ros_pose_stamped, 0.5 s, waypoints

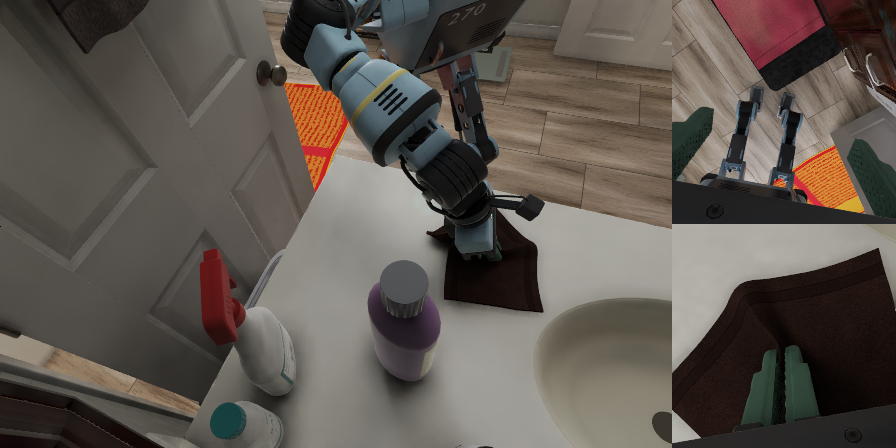R 643 -325 19, 24 36 -90, 83 -55 0, 5. L 400 0 265, 0 0 -100, 0 -100 0, 110. Camera 870 -619 620, -55 10 -83, 37 92 -13
right_pose: {position: {x: 0.6434, y: -0.3252, z: 0.0192}, orientation: {x: -0.860, y: -0.461, z: -0.196, w: 0.102}}
right_gripper: {position: 0.0050}
left_pose: {position: {x: 0.4004, y: -0.0004, z: 0.2653}, orientation: {x: -1.000, y: 0.000, z: 0.000, w: 0.000}}
left_gripper: {position: 0.1100}

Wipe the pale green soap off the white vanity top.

right_pose: {position: {x: 0.6278, y: -0.3068, z: 0.0174}, orientation: {x: -0.860, y: -0.461, z: -0.195, w: 0.101}}
right_gripper: {position: 0.0060}
left_pose: {position: {x: 0.4007, y: -0.0006, z: 0.2652}, orientation: {x: -1.000, y: 0.000, z: 0.000, w: 0.000}}
